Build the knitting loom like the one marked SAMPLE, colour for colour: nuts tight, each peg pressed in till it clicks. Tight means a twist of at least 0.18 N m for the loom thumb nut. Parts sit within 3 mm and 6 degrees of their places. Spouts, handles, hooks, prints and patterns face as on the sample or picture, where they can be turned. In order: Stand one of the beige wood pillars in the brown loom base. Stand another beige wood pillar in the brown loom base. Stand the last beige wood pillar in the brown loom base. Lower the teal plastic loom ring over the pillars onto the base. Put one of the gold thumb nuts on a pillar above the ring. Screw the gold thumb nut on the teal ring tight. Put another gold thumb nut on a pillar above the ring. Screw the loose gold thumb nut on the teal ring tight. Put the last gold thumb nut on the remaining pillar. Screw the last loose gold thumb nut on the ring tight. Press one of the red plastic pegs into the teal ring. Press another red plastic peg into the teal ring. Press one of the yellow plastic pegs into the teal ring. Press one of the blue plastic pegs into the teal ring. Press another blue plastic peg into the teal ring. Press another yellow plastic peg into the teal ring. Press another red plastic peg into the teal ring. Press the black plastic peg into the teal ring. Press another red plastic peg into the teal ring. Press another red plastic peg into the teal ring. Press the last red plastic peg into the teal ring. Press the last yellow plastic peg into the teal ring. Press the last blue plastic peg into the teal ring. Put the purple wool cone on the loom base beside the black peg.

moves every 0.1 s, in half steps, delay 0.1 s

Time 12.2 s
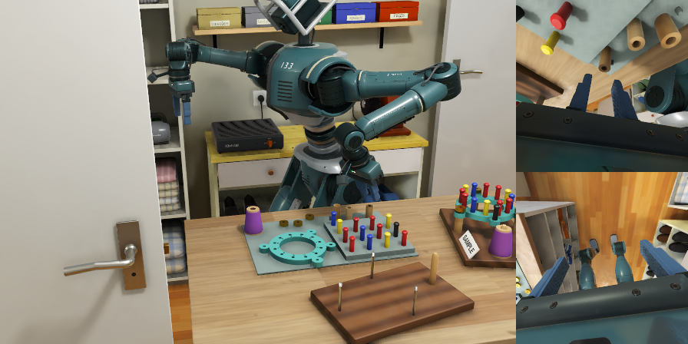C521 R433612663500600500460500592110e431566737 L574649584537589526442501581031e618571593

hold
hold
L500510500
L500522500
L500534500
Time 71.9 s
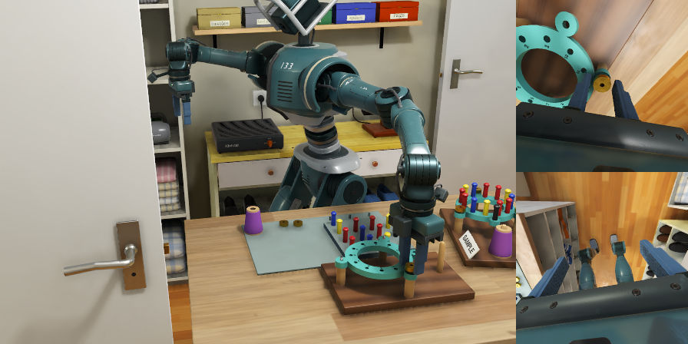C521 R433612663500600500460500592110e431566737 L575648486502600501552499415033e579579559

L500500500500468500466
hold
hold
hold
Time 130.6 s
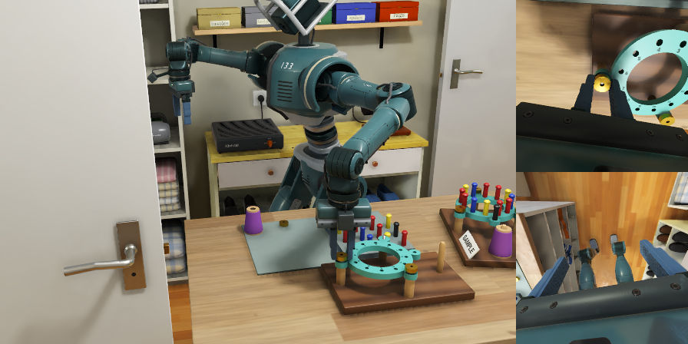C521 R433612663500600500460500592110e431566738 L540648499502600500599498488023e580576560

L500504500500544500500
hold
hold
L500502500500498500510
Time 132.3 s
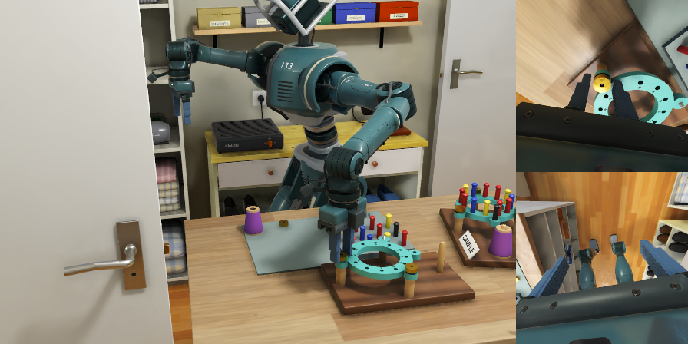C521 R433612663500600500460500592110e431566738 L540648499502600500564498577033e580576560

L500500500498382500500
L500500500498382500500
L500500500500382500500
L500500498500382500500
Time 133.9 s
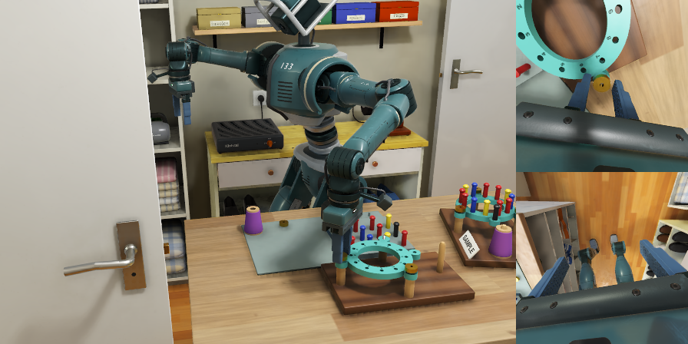C521 R433612663500600500460500592110e431566738 L540648499502600500456501410033e579574560

L500500500500384500500
L500500500500410500500
L500500500500456500466
hold
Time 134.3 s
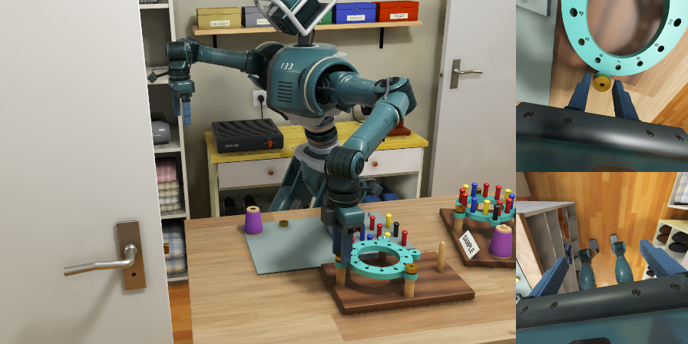C521 R433612663500600500460500592110e431566738 L540648499502600500531499405033e579573560

hold
hold
hold
L500500500500528500500
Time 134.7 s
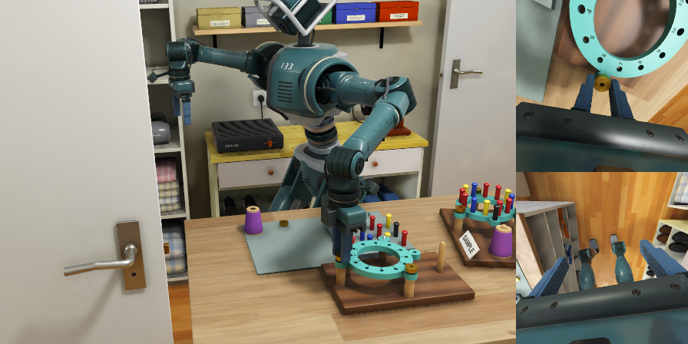C521 R433612663500600500460500592110e431566737 L540648499502600500536499407024e579573560

L500502500500570500500
L500502500500600500500
L500502500500612500500
L500502500500610500500
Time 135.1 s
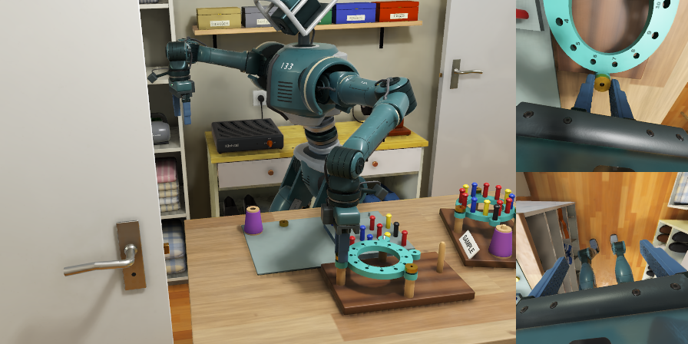C521 R433612663500600500460500592110e431566738 L540648499502600500494500400023e579573560

L500502500500612498500
L500502500500610498500
L500502500500610500500
L500504500500612500500
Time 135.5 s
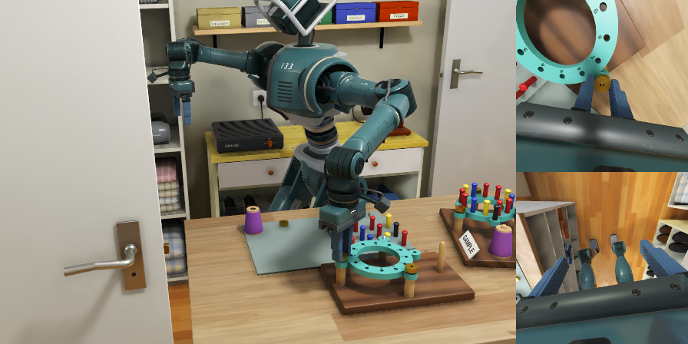C521 R433612663500600500460500592110e431566737 L540648499502600500425502434023e579574560

L500504500500612500500
L500504500500612500500
L500504500500610500500
L500504500500610500500
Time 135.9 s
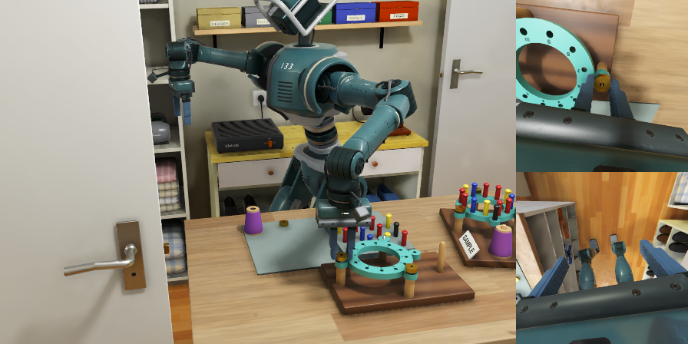C521 R433612663500600500460500592110e431566738 L540648499502600500400502509023e579574560

L500504500500612500500
L500504500500612500500
L500504500500612500500
L500504500500612500500
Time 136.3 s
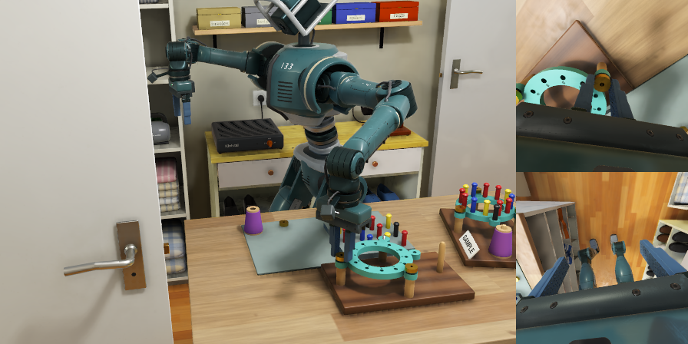C521 R433612663500600500460500592110e431566738 L540648499502600500436501577023e580575560

L500504500500612500500
L500504500500612500500
L500504500500612500500
L500504500500612500500
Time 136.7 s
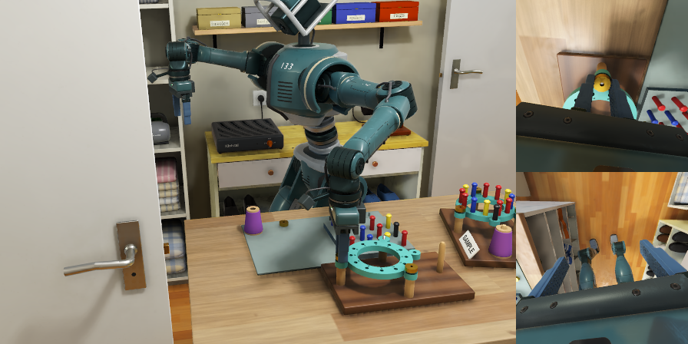C521 R433612663500600500460500592110e431566738 L540648499502600500511500599023e580575560

L500504500500610500500
L500504500500612500500
L500504500500612500500
L500504500500584500500
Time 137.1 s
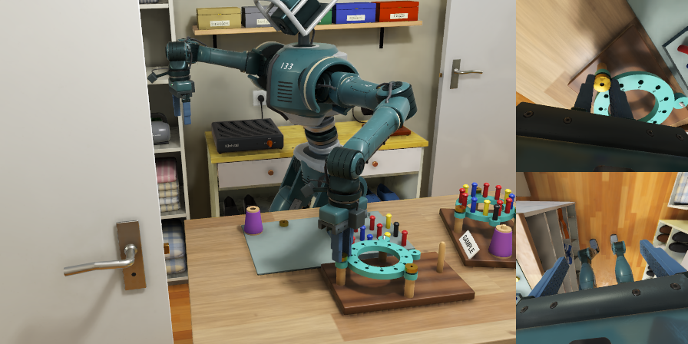C521 R433612663500600500460500592110e431566738 L540648499502600500579498561023e580576560

L500504500500540500500
L500504500500510500500
hold
L500504500500500500510
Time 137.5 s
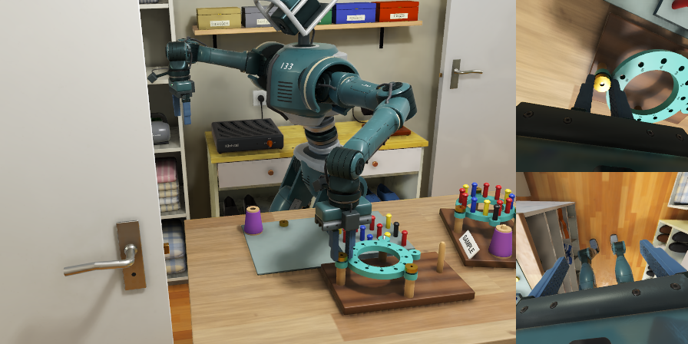C521 R433612663500600500460500592110e431566738 L540648499502600500596498527023e580576560

hold
hold
hold
L500498502500498500500
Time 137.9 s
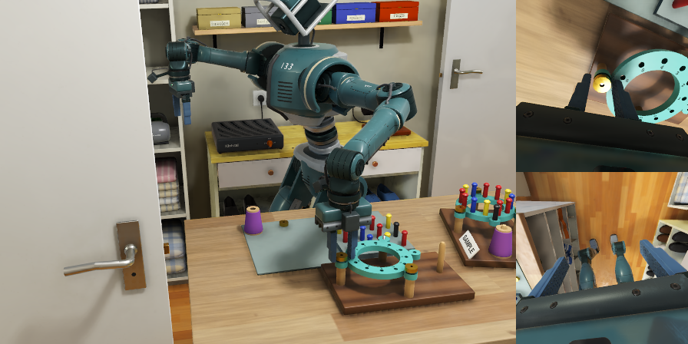C521 R433612663500600500460500592110e431566737 L540649499502600500596498527033e580576560

L500498500500472500500
L500500500500430500500
L500502500500402500500
L500500500500390500500
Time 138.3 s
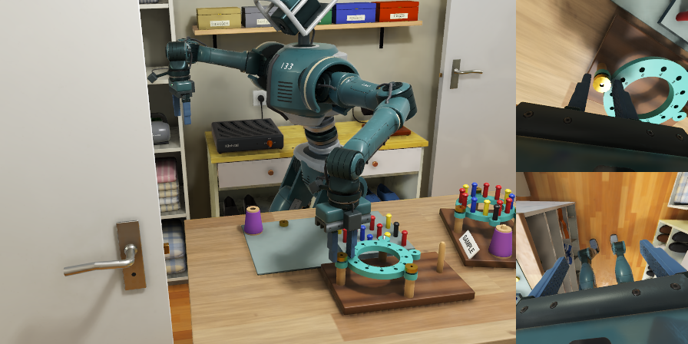C521 R433612663500600500460500592110e431566738 L540649499502600500588498548033e580576560

L498498500500390500500
L500498500500390500500
L500500500500390500500
L500500500500390500500
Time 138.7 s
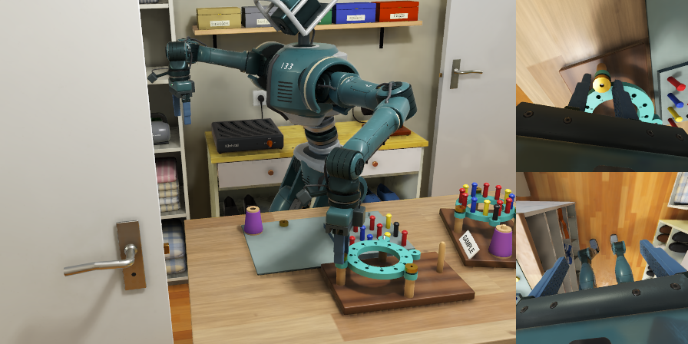C521 R433612663500600500460500592110e431566738 L540649499502600501529499596033e580576560

L500500498500418500500
L500500498500462500466
L500500500
hold
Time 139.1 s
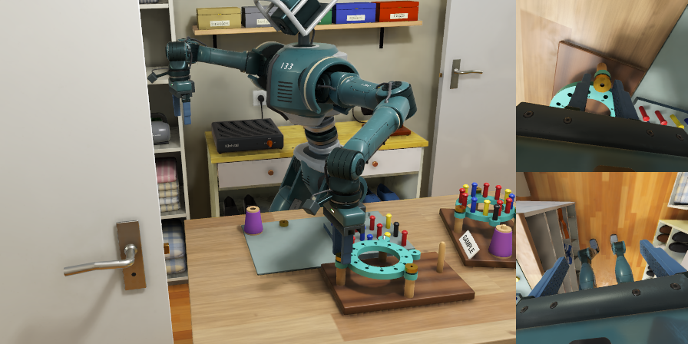C521 R433612663500600500460500592110e431566738 L540649499502600501473500596033e579576560

L500500500500500500500
L500500500
hold
hold
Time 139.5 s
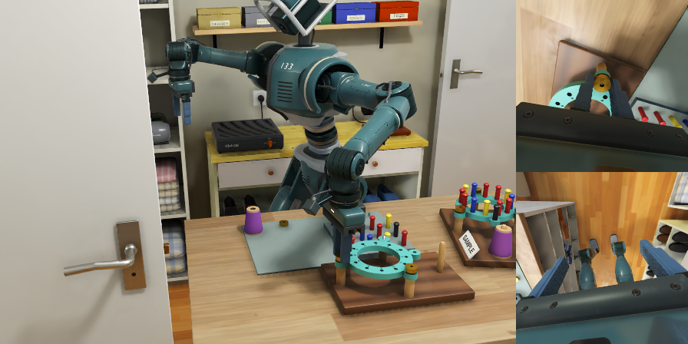C521 R433612663500600500460500592110e431566738 L540649499502600501472500596025e579575560

hold
hold
L500502500500522500500
L500502500498554500500
L500504500498576500500
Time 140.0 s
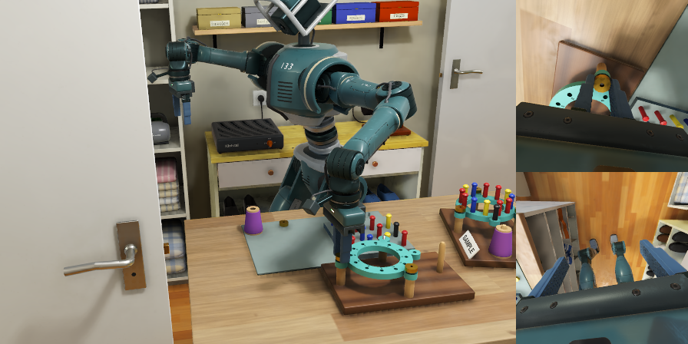C521 R433612663500600500460500592110e431566738 L540649499502600501478500597023e579575560

L500506500500584500500
L500508500500564500500
hold
L500508500500508500500
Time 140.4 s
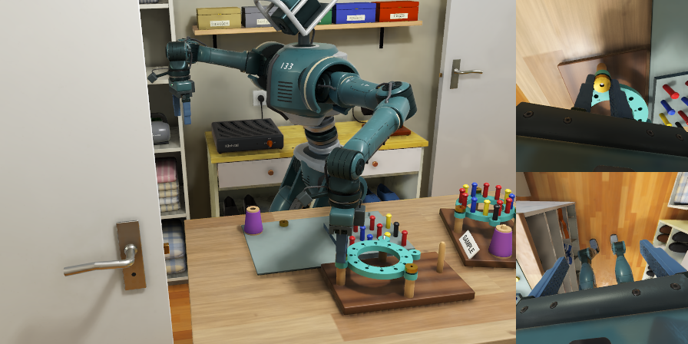C521 R433612663500600500460500592110e431566738 L540649499502600500529499596023e580576560

hold
hold
L500508500500504498500
L500508500500526498500
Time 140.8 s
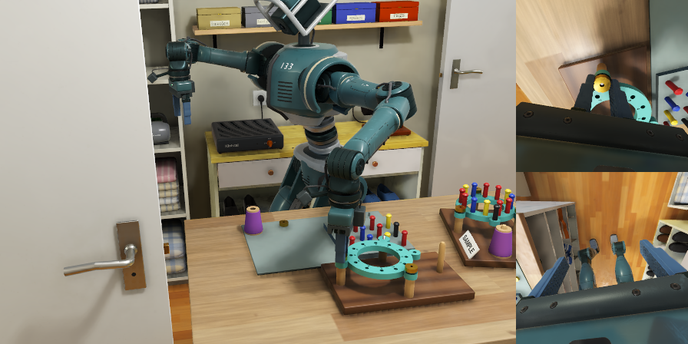C521 R433612663500600500460500592110e431566738 L540649499502600500532499595023e580576560

L500508500500546500500
L500508500500538500500
L500508500500518500500
hold
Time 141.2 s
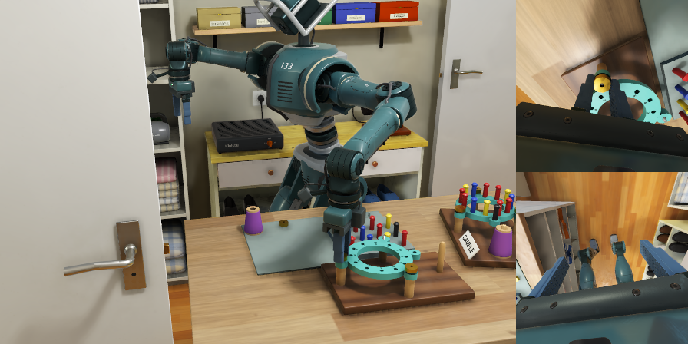C521 R433612663500600500460500592110e431566738 L540649499502600500551499586023e580576560

hold
L500506500
L500504500500502500510
L500502500
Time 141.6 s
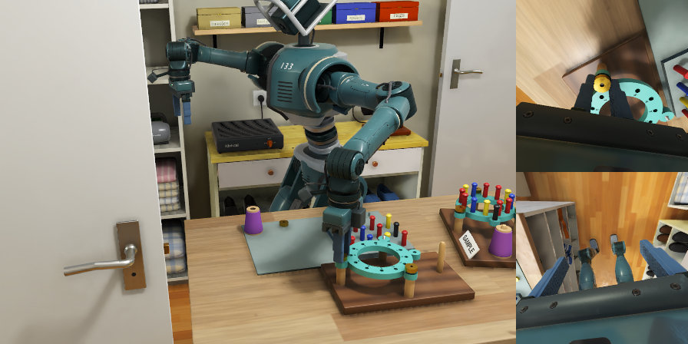C521 R433612663500600500460500592110e431566738 L540649499502600500553499585024e580576560

L500500500500500500500
hold
L500496500
L500484500
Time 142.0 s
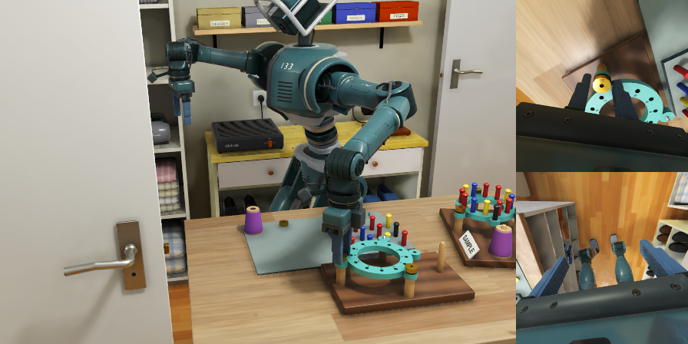C521 R433612663500600500460500592110e431566738 L540649499502600500554499584033e580575560

L498468504500498500500
L490464528500486500500
L480474556500472500504
L472494580500456500500
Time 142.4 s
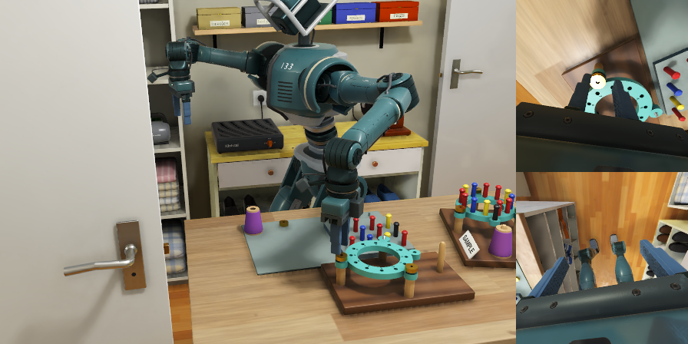C521 R433612663500600500460500592110e431566737 L539644501502600500551499586033e581571561

L468512594500446500500
L466522600502436500500
L466524600502430500500
L466522598500426500500
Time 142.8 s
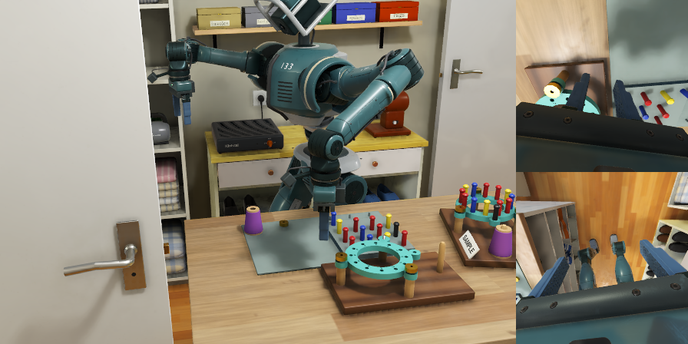C521 R433612663500600500460500592110e431566737 L533645519502600500516500599037e583557565

L464522600500422502500
L464522600500420502500e488478504
L466522600502420500500
L464522600502420500500
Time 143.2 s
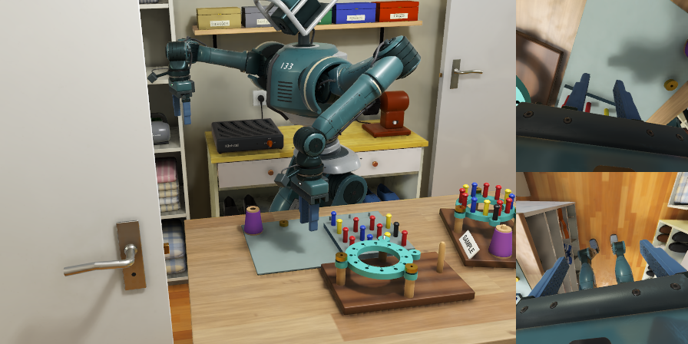C521 R433612663500600500460500592110e431566737 L525650542501600499457501590037e581550567

L464522598500422500500
L464522598500426502500
L466522598500432502500
L468524592502440500500e478538476
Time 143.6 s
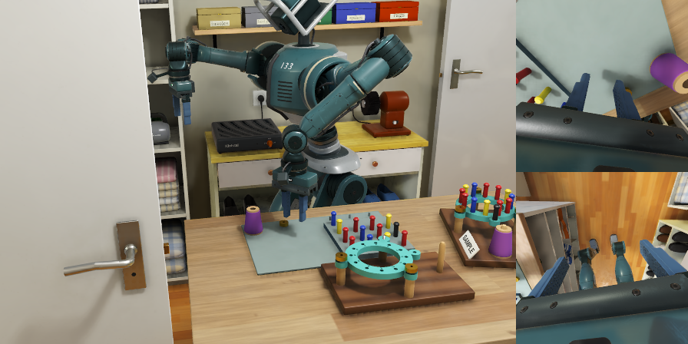C521 R433612663500600500460500592110e431566737 L518654563501600500417501555037e575549565

L472524580502448500500e486558472
L482528552500464500500
L490528526500480500500
L496520510
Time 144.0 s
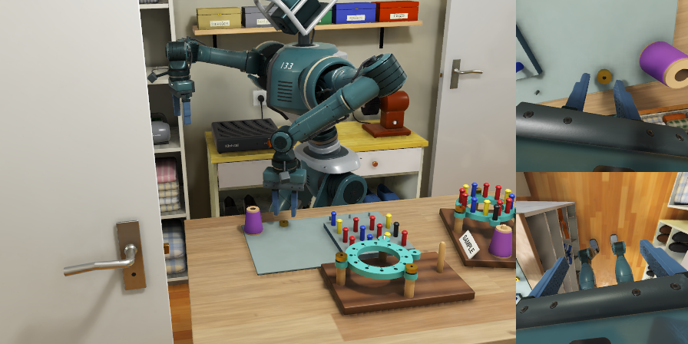C521 R433612663500600500460500592110e431566737 L513659577501600500404501527037e571559560

hold
L500500500
hold
L500502500
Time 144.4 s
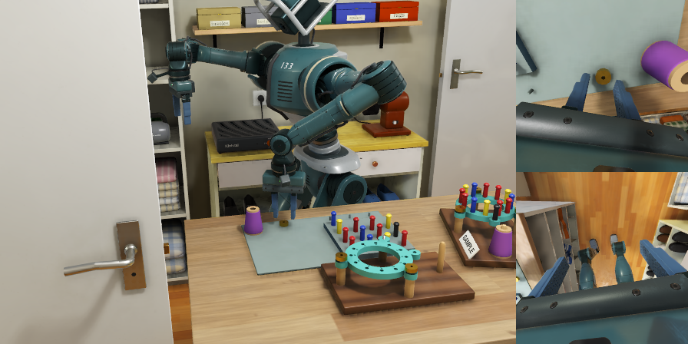C521 R433612663500600500460500592110e431566738 L513661578501600500403501525037e571563559

L498512500
L496522498
L498526498
L500524498
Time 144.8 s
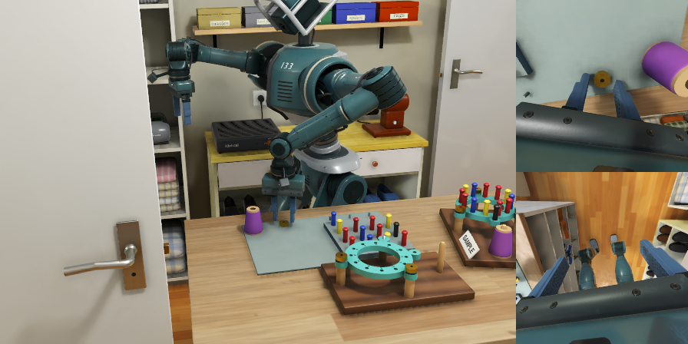C521 R433612663500600500460500592110e431566738 L512664578501600500403501525037e571566558

L500514500
L500504500500500502500
hold
L500500500500500500462
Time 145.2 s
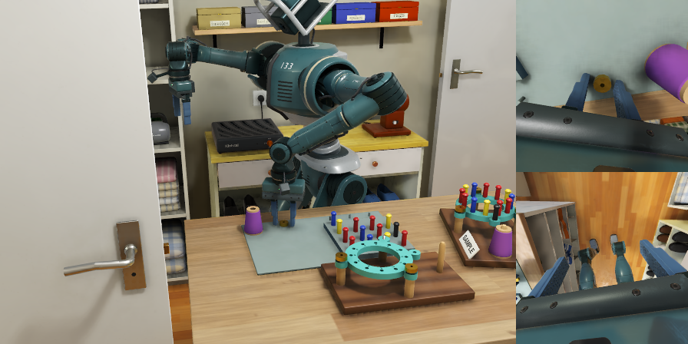C521 R433612663500600500460500592110e431566738 L512666578500600500403500525037e571570558

hold
hold
hold
hold
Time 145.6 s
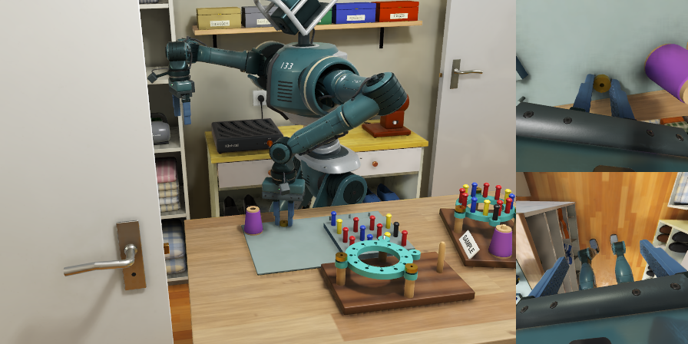C521 R433612663500600500460500592110e431566738 L512667578501600500403501525025e572570558

hold
L500482500
L502462498500498500500
L514450484500484500500e508420520
L534450468500464500500e512400534
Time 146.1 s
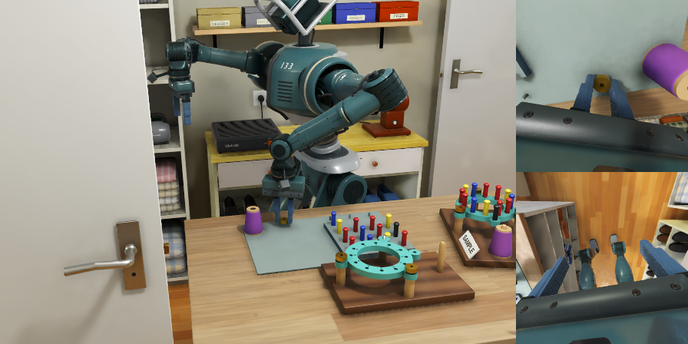C521 R433612663500600500460500592110e431566738 L512663577500600500403500524025e572566558

L548460452500444500500e520404542
L558472444500432500500
L562480438500422500500
L562482438500414498500
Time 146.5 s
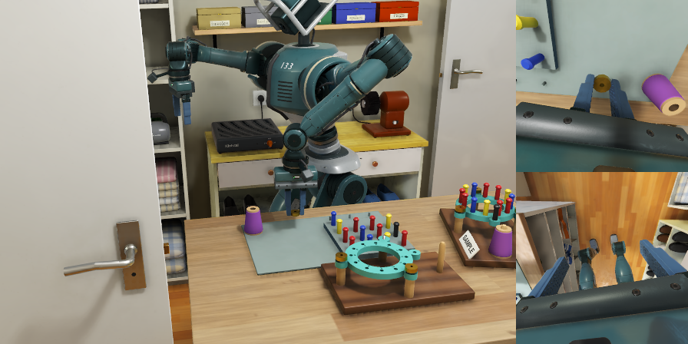C521 R433612663500600500460500592110e431566738 L521655569500600500401500489025e576547566

L560482440500408498500
L560482440500404498500
L562482440500400500500
L562482440500398500500
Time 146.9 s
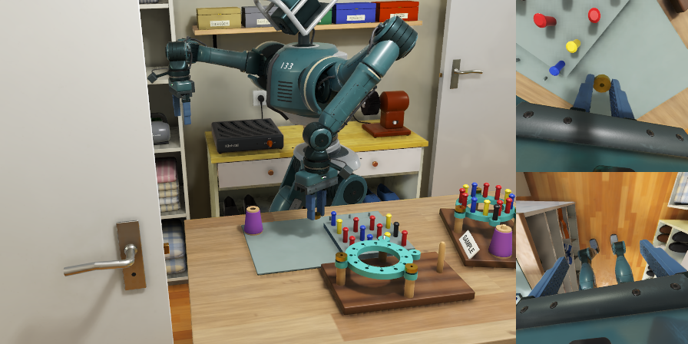C521 R433612663500600500460500592110e431566738 L534651556501600500428501431025e580539573

L560482440500400498500
L560482440500400498500
L562482440500402500500
L560480440500406500500
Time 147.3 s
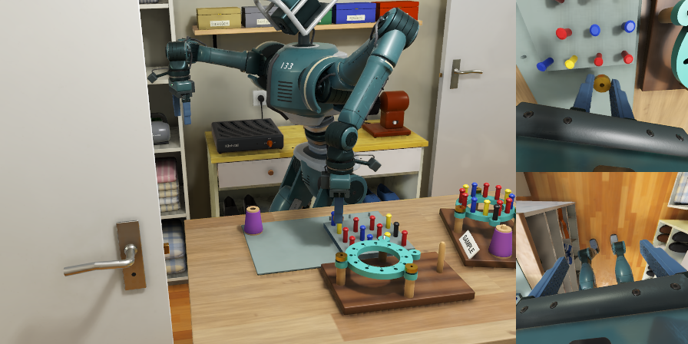C521 R433612663500600500460500592110e431566738 L547647543501600501494501400025e581535577

L560480440500414500500e502500502
L560482440500418498500e504504498
L560484442500428498500
L556486444500440500500
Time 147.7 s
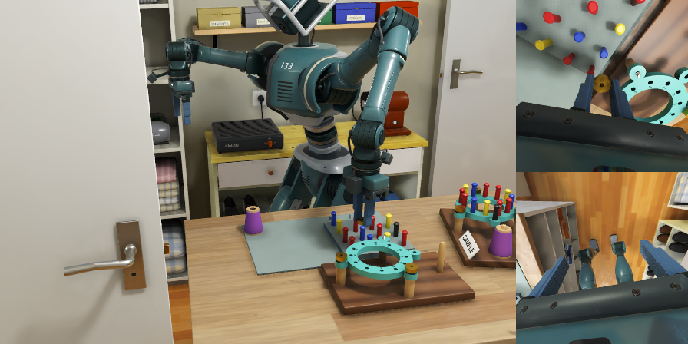C521 R433612663500600500460500592110e431566738 L560643531501600501555500417025e582534578

L542502460500458500500
L524518476500476500500
L510518490e488508488
Le490500496
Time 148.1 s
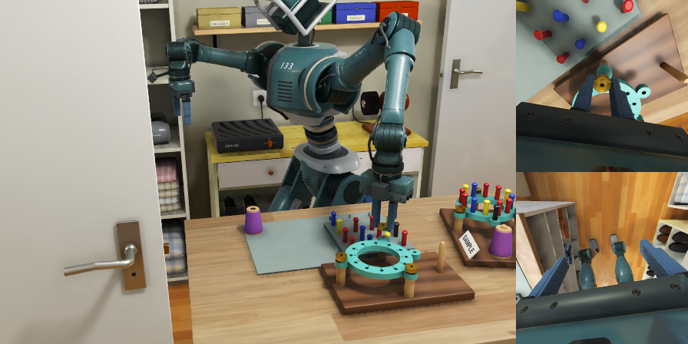C521 R433612663500600500460500592110e431566738 L568643522501600501579500439025e582537576

L500500500498500498500
L498500502
L500500500500500500500
hold
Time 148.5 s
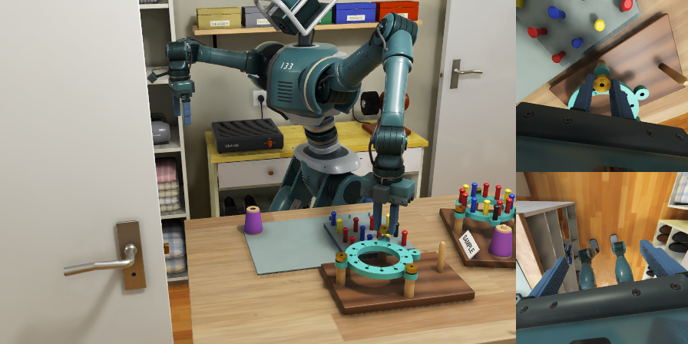C521 R433612663500600500460500592110e431566738 L569644522502600501580499440025e580537575

L500500500
hold
L498502502
L500506502
L500510502e488500494
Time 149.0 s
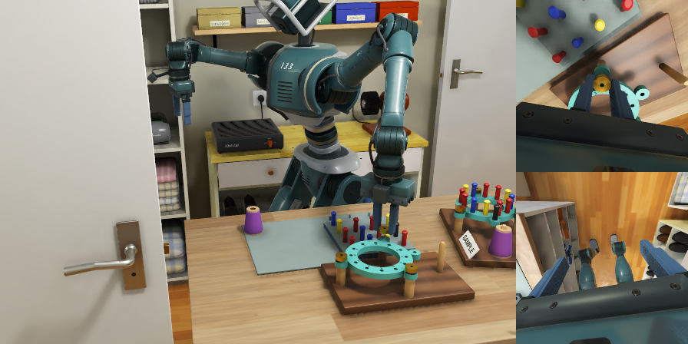C521 R433612663500600500460500592110e431566738 L569644522502600501580499440025e581537575

L500514500e484500492
L498514500
L500512500
hold
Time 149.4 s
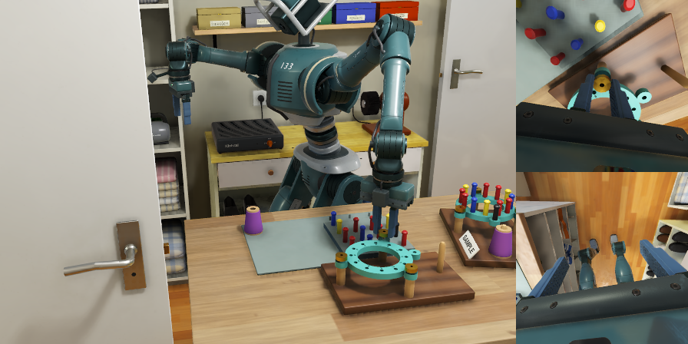C521 R433612663500600500460500592110e431566737 L569647522502600501580499440025e578538574

hold
hold
L498504500500546500500
L498504500500592500500
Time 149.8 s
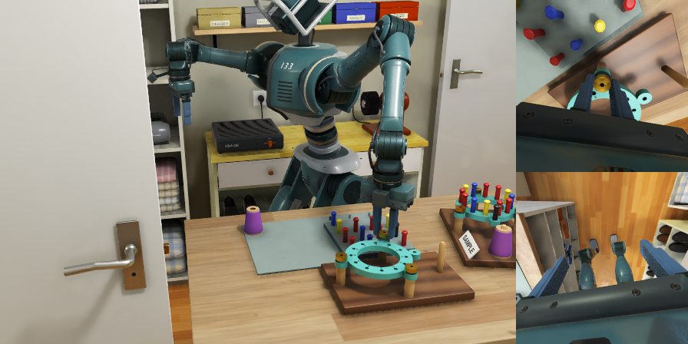C521 R433612663500600500460500592110e431566738 L569647522502600501578499438024e578538573

L498504500500614500500
L500504500500614500500
L500504500500616500500
L500502500500618500500e540526508
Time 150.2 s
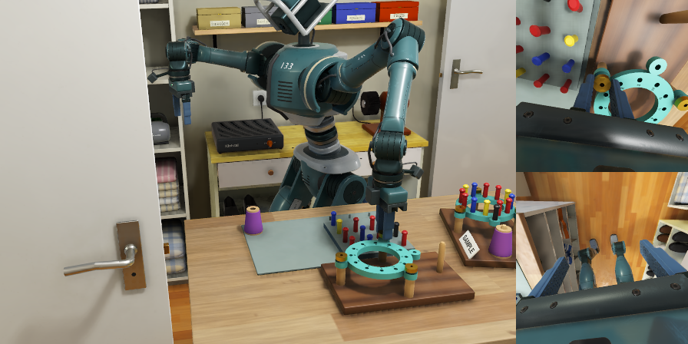C521 R433612663500600500460500592110e431566738 L569647522502600500510500401024e585541575

L500502500500616500500
L500502500500616500500
L500502500500616500500
L500502500500614500500
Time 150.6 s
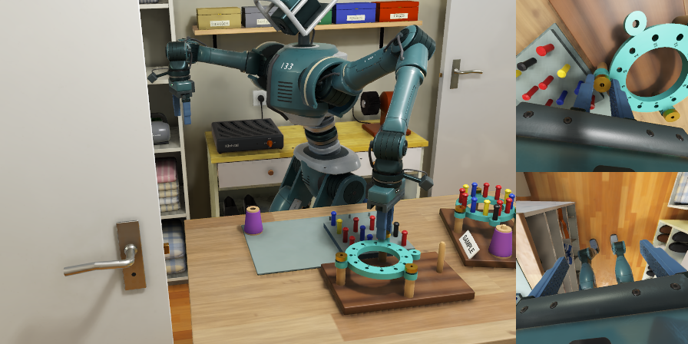C521 R433612663500600500460500592110e431566738 L569647522502600500433501425024e592545576

L500502500500614500500
L500502500500616500500
L498502500500616500500
L498502500500616500500
